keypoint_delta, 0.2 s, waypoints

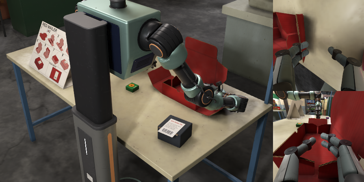R 312 965 1574, -67 9 74, 73 -10 67, 12, tips 0 -15 146, 12 14 147, -12 14 147. L 54 973 1855, 42 83 -38, -55 56 62, 49, tips 0 34 145, 12 -33 147, -12 -33 147. Base. Camera 1048, -1 52 85, 100 3 0

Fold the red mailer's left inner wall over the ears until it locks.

R498506498498498497505498503t500499501i500500500m500499500 L501500500497503503502498498t500499499i500500500m500500500 B500500500
